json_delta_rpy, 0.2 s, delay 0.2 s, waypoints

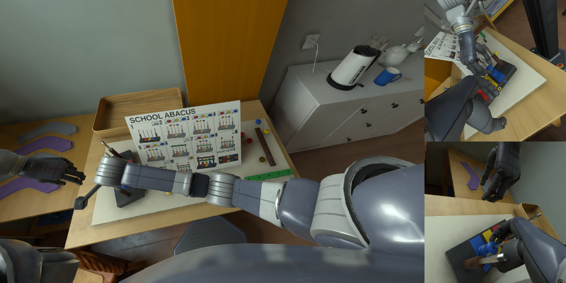R 366 301 104, 0 0 -100, 69 72 0, 22, tips 16 28 124, 24 65 125, 5 65 125, -10 43 56, -22 42 51. L 383 462 125, 1 0 -100, 6 100 0, 46, tips 15 -16 125, 24 -77 125, 6 -77 125, -10 -40 66, -22 -39 60. Base. Head -11 57. Camera 101 -10 689, 53 -11 -84, -20 -98 0

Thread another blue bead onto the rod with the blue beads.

{"right": {"position": {"x": 0.4, "y": 0.3, "z": 2.5}, "grip": 0.27, "thumb": {"thumb_x": -0.1, "thumb_y": -2.1, "thumb_z": 0.0}, "index": {"index_x": 0.0, "index_y": 2.8, "index_z": 0.2}, "middle": {"middle_x": 0.0, "middle_y": 2.8, "middle_z": 0.1}, "ring": {"ring_x": -0.3, "ring_y": -0.5, "ring_z": -0.3}, "little": {"little_x": 0.4, "little_y": 0.0, "little_z": -0.1}}, "left": {"position": {"x": -0.5, "y": 0.6, "z": -0.1}, "rotation": {"roll": -0.2, "pitch": 0.4, "yaw": 0.0}, "thumb": {"thumb_x": 0.0, "thumb_y": -0.3, "thumb_z": 0.0}, "index": {"index_x": 0.0, "index_y": -0.1, "index_z": 0.0}, "middle": {"middle_x": 0.0, "middle_y": 0.5, "middle_z": 0.0}, "ring": {"ring_x": -0.2, "ring_y": -0.8, "ring_z": -0.7}, "little": {"little_x": 0.5, "little_y": 0.1, "little_z": -1.1}}, "base": {"forward": -0.1, "left": 0.4, "turn_left": 0.0}, "head": {"pan": -0.2, "tilt": 0.0}}
